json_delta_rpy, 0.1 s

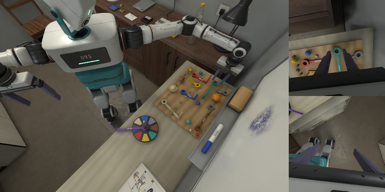R 283 -234 275, 0 0 -100, 0 -100 0, 128. L 236 742 53, 0 0 -100, 81 58 0, 43. Base. Camera 636 200 785, -47 5 -88, 19 98 -5

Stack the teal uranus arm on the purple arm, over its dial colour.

{"left": {"position": {"x": -0.1, "y": -0.1, "z": -1.6}}}
